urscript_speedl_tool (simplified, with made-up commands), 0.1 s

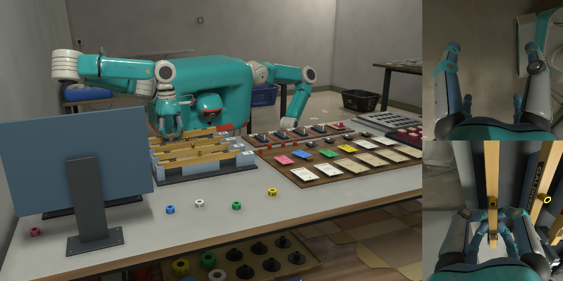R -153 361 1108, 1 100 -1, -46 -1 -89, 18, tips 0 -15 121, 16 0 121, 0 16 121, -16 0 121. L 346 697 1582, 0 100 0, -46 0 -89, 126, tips 0 73 123, 73 0 123, 0 -73 123, -73 0 123. Base. Camera 1241, -1 33 94, 100 4 0

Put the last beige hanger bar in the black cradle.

right: speedl(in_tool([0.007, -0.003, -0.038, -0.04, -0.09, 0.00]), a=5)
right: rq_move(248)
right: set_thumb([0.000, 0.000, 0.000])
right: set_index([0.000, 0.000, 0.000])
right: set_middle([0.000, 0.000, 0.000])
right: set_ring([-0.010, 0.000, 0.000])
left: speedl(in_tool([0.000, 0.000, 0.000, 0.00, 0.00, 0.00]), a=5)
left: rq_move(0)
left: set_thumb([0.000, 0.000, 0.000])
left: set_index([0.000, 0.000, 0.000])
left: set_middle([0.000, 0.000, 0.000])
left: set_ring([0.000, 0.000, 0.000])
set_base([0.000, 0.000, 0.00])
